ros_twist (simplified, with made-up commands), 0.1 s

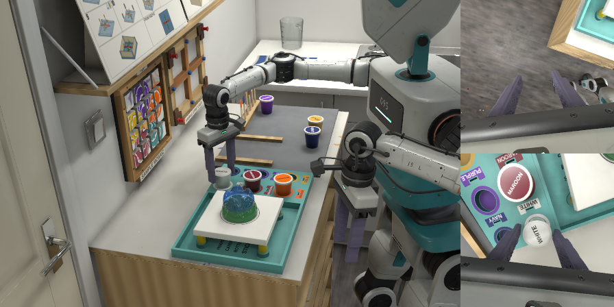R 569 -196 68, 0 0 -100, 84 54 0, 68. L 382 359 176, 10 0 -100, 0 -100 0, 64. Base. Camera 758 1278 953, -13 -87 -48, -98 18 -6

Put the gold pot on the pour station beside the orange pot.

right_twist: {linear: {x: 0.000, y: 0.000, z: 0.059}, angular: {x: 0.00, y: 0.00, z: 0.00}}
right_gripper: {position: 0.068}
left_twist: {linear: {x: 0.000, y: 0.000, z: 0.000}, angular: {x: 0.00, y: 0.00, z: 0.00}}
left_gripper: {position: 0.064}
cmd_vel: {linear: {x: 0.000, y: 0.000}, angular: {z: 0.00}}
